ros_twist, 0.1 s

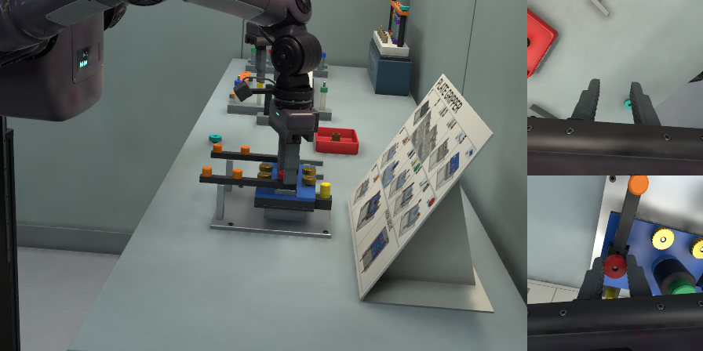R 534 -120 100, 0 0 -100, -40 92 0, 26. L 440 304 181, 0 0 -100, -74 -67 0, 36. Base. Camera 653 -1411 525, -12 94 -32, 99 14 6

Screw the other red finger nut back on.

right_twist: {linear: {x: -0.001, y: -0.001, z: 0.000}, angular: {x: 0.05, y: -0.09, z: -2.02}}
right_gripper: {position: 0.000}
left_twist: {linear: {x: 0.000, y: 0.000, z: 0.000}, angular: {x: 0.00, y: 0.00, z: 0.00}}
left_gripper: {position: 0.036}
cmd_vel: {linear: {x: 0.000, y: 0.000}, angular: {z: 0.00}}
